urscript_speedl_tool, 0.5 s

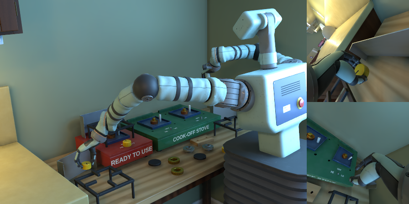R 255 451 1776, 0 100 0, -34 0 94, 13, tips 13 21 104, 13 58 105, 5 36 62. L -298 637 1310, -4 100 -2, 94 4 35, 29, tips 13 -18 104, 20 -60 105, 5 -59 105. Base. Camera 724, -1 28 96, 100 4 0

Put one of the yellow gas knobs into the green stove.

speedl(in_tool([0.000, 0.000, 0.000, 0.00, 0.00, 0.00]), a=5) # right
rq_move(212) # right
set_thumb([0.000, 0.000, 0.000]) # right
set_index([0.000, 0.000, 0.000]) # right
set_middle([0.000, 0.000, 0.000]) # right
speedl(in_tool([0.094, 0.186, -0.079, 0.00, 0.05, 1.17]), a=5) # left
rq_move(211) # left
set_thumb([0.001, -0.007, -0.005]) # left
set_index([0.000, 0.002, -0.001]) # left
set_middle([0.000, 0.003, -0.001]) # left
set_base([0.000, 0.000, 0.000])
